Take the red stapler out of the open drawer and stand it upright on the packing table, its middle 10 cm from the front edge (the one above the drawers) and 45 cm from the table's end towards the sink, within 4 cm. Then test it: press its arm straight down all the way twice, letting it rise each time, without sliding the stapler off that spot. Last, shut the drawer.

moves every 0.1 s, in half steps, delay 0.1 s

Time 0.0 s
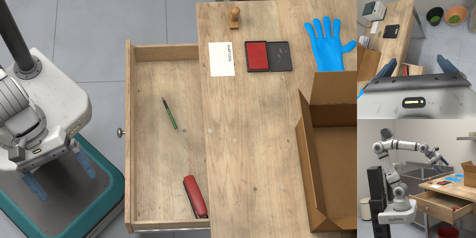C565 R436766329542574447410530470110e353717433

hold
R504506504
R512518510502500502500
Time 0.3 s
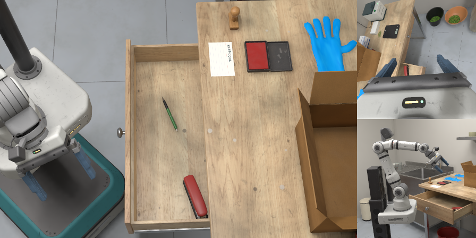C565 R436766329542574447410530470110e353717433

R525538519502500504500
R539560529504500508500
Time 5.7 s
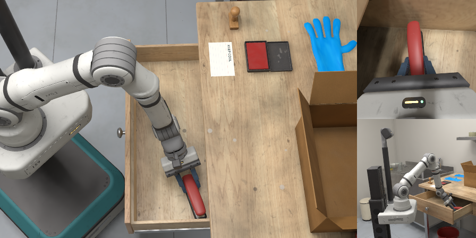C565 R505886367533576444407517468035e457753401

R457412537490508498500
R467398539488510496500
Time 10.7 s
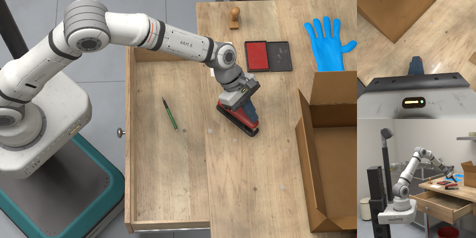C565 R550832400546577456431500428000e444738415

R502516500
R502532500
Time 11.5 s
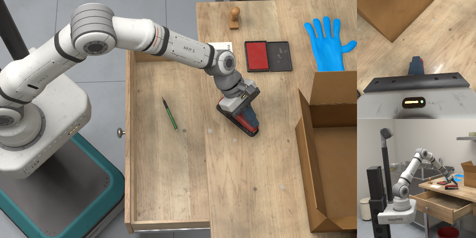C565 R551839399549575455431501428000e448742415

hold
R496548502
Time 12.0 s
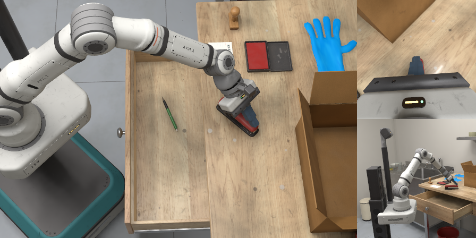C565 R552839399549574454431501427000e448742416

R494512504
R494488504
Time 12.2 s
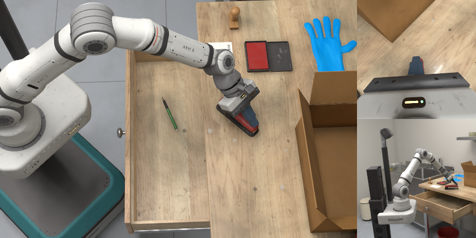C565 R551839399549575455431501428000e448742416

R492466506
R492468504
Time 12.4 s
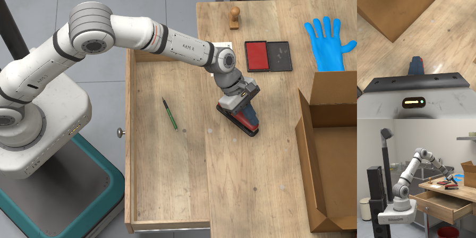C565 R551836400548576455431500428000e447740415

R496482502
R500502498
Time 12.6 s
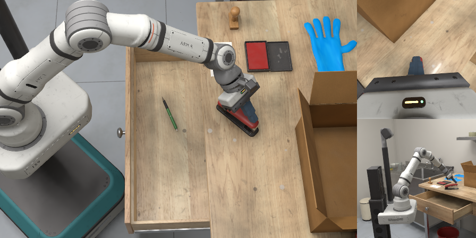C565 R550834400547576456431500428000e445739415

R502526498
R504546498
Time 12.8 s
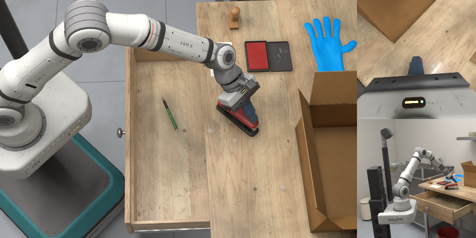C565 R550834400547577456431500428000e445738415

R506550496
R504552498
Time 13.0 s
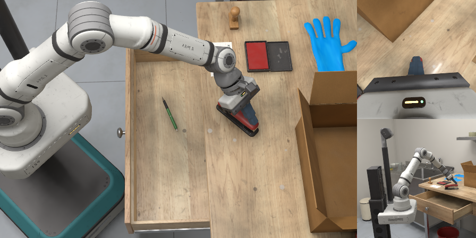C565 R550837399547576456431500428000e446740415

R502548500
R498546502
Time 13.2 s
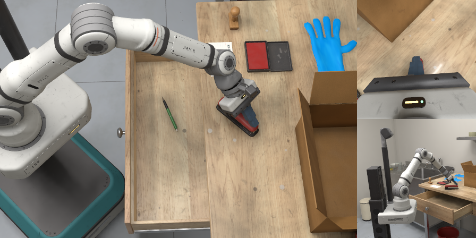C565 R551839399548575455431501428000e448741415

hold
R498530504
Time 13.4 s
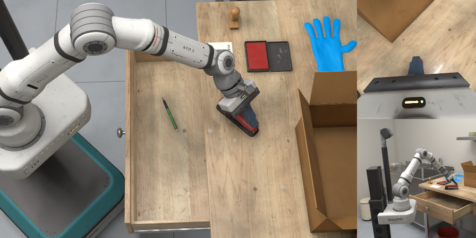C565 R551839399549575455431501428000e448742415

R496512506
R494488506
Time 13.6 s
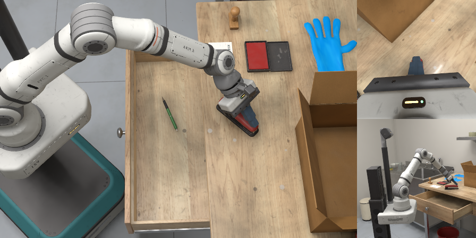C565 R551839399548575455431501428000e448742415

R492466506
R494468504
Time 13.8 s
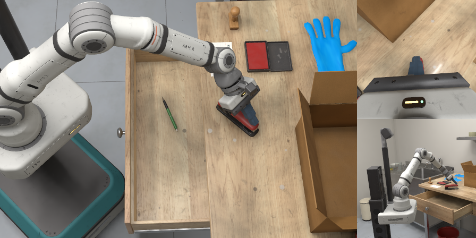C565 R551836400548576455431500428000e447740415

R498480502
R500486500
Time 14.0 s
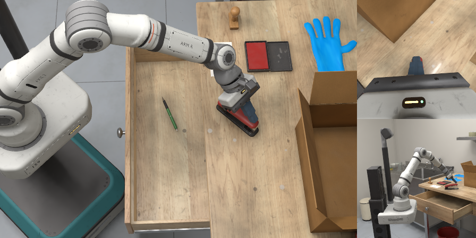C565 R550834400547577456431500428000e445739415

R498492500
hold
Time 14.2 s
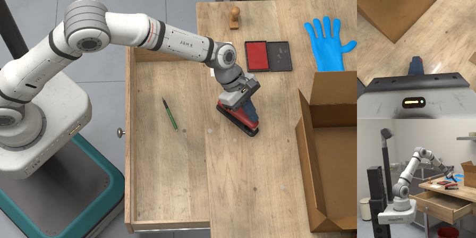C565 R550832400547577456431500428000e444738415

hold
R490492506
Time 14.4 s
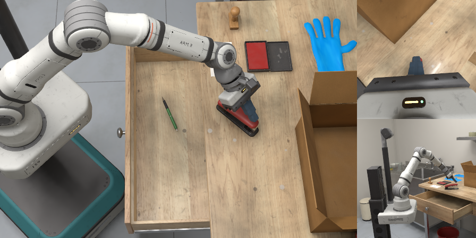C565 R550832400546577456431500428000e444738415

R474486513
R449476526498500500500
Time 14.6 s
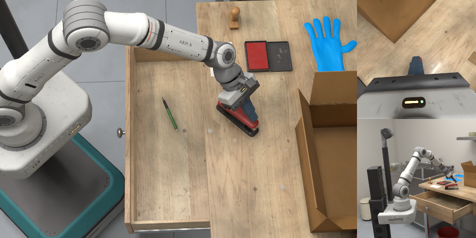C565 R549831401546577456431500428000e444737415

R427472536496502500500
R409474545494502500500
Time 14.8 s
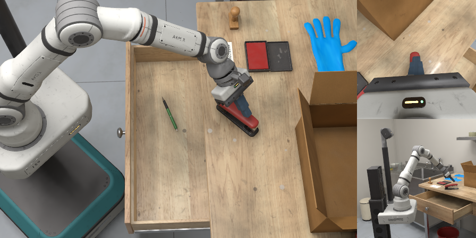C565 R543829403546576455431500428000e440734416

R401484549496500500500
R397496549
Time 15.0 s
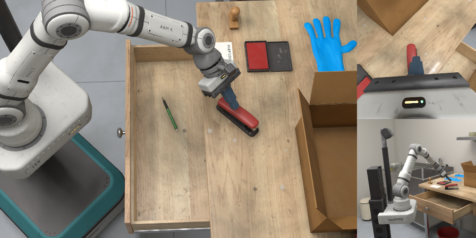C565 R533826408546575453431498428000e434729418

R397504549500498502500
R397514551500498504500
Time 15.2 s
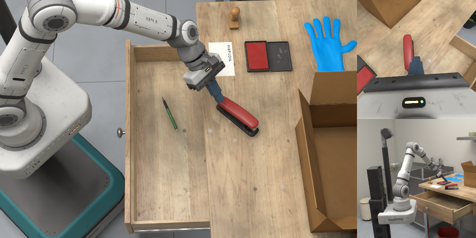C565 R523826413547575453431498428000e427725420

R399522551500498504500
R401530551500498504500
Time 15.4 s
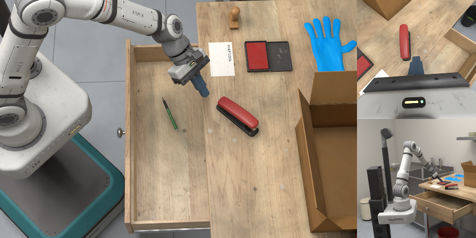C565 R513827418547576454432497427000e421722421

R401534551498498504500
R401538551498498502500
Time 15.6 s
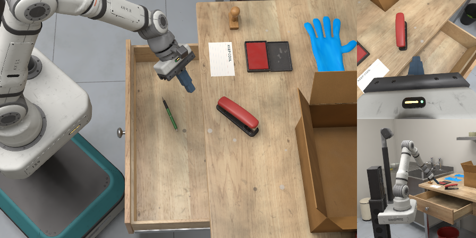C565 R503830424546576454433497426000e416720423

R403538553498496502500
R405538553500496502500
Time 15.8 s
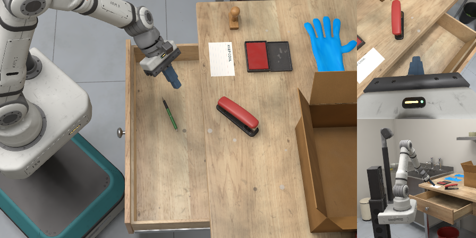C565 R493834429547575454433496426000e413719425

R405536553500496502500
R403538551498496502500
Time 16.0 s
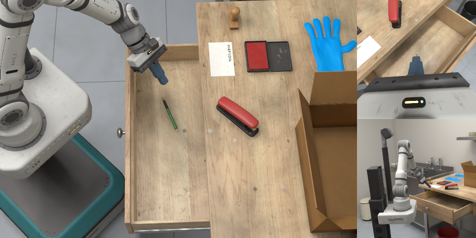C565 R483838434547575454435495425000e410719428

R403538551498496500500
R403538551500494500500
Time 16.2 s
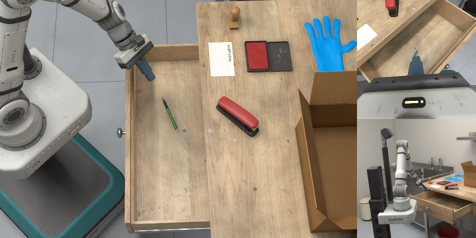C565 R473841439548575454436495424000e407719432

R403540549502494502500
R405544549502494502500
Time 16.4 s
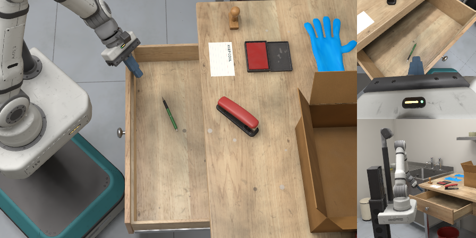C565 R463845445549575456438495422000e405719436

R409548551502494502500
R416558554502492500500
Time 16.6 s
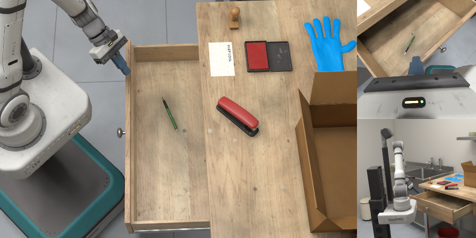C565 R454849450550575457439495421000e402720441

R426568554504490500500
R450584555504488500500
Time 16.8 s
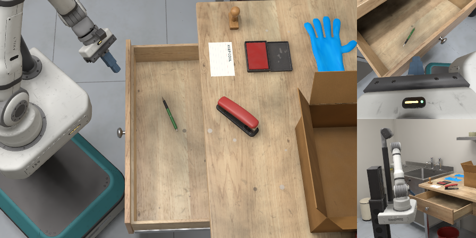C565 R445855455552575459442496419000e400723448

R476594553504486498500
R501596546502486496500
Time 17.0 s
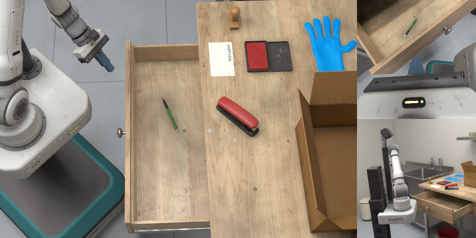C565 R441864460554575462445498416000e399728457

R519588535502486496500
R529566521502490498500
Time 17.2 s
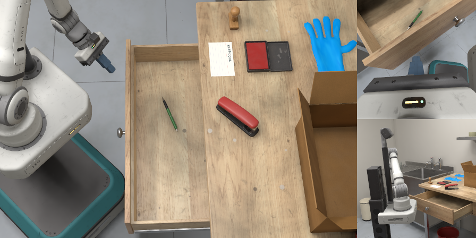C565 R442874465557574465450499414000e401736468

R532540511502494498500
R532516503500498496500
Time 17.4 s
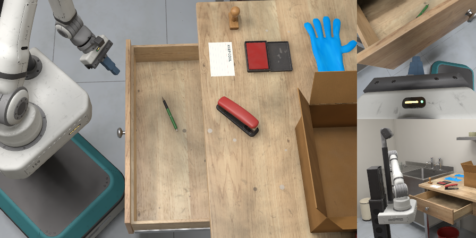C565 R445880467559574467452499412000e404743474

R536504503498498494500
R542500501496500492500
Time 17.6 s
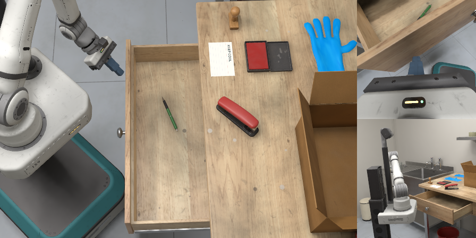C565 R448881467560573468453500412000e407746475

R552500500496500490500
R582500502494500484500
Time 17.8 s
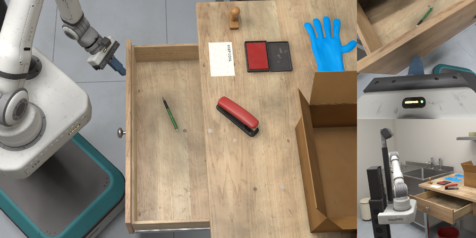C565 R451881467562571466453500412000e409747475

R614502503491500480500
R628502504489500478500
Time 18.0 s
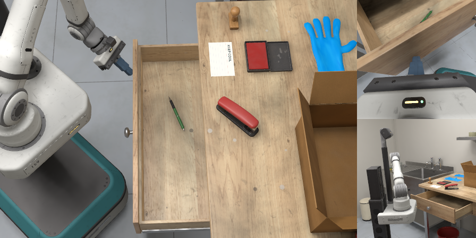C565 R458881467565567465453500412000e412749476

R628500504487500476500
R628500502487498476500
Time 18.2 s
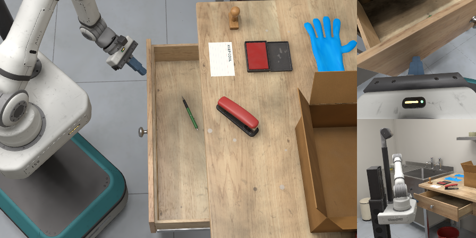C565 R470882468570561462453500412000e418753475

R628500504489498476500
R628500504489498478500
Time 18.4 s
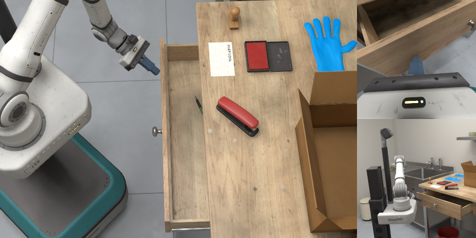C565 R481882468574554460453500412000e425758475

R628500504489500478500
R630500504489500478500
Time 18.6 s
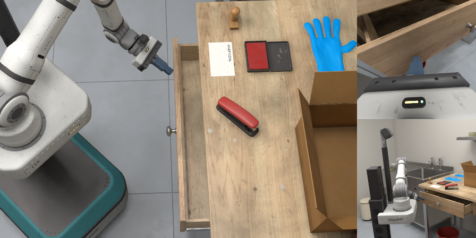C565 R493882468578547458453500412000e430763475

R628500504489498478500
R616500503491498482500
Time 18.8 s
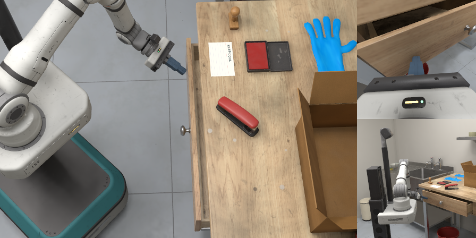C565 R504882469581540456452500412000e436769473

R598498503494498486500
R576498502496498492500
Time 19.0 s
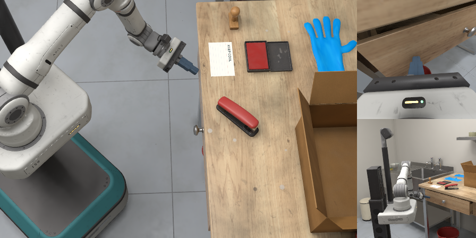C565 R514882469583534455452500412000e441774472

R558498502
R546498501
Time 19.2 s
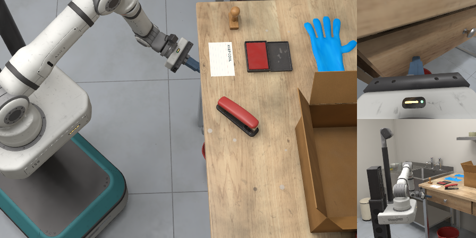C565 R520882469584531455452500412000e444778471

R542498501
R538498501
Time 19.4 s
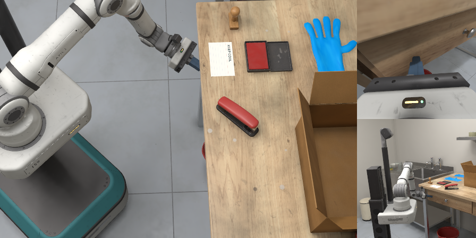C565 R523882469584531455453500412000e445779470

R532498501
R524498501
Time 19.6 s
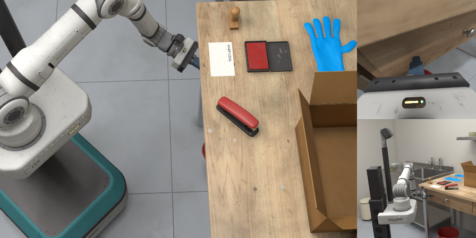C565 R525882469584531455453500412000e446779469

hold
hold
R506498500
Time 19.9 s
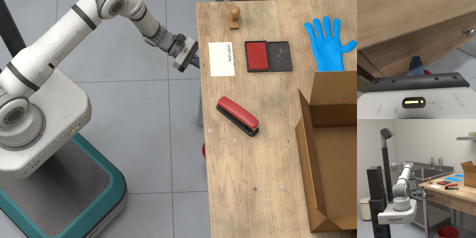C565 R525882469584531455453500412000e447780469

R488498500
R456496499
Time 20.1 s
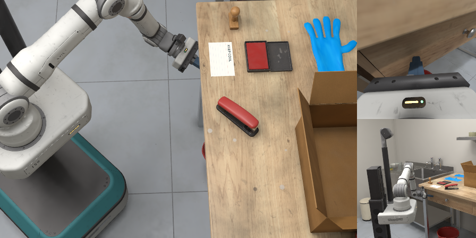C565 R525882469584531455453500412000e446780469

R424492498502500502540
R406488499506500510540
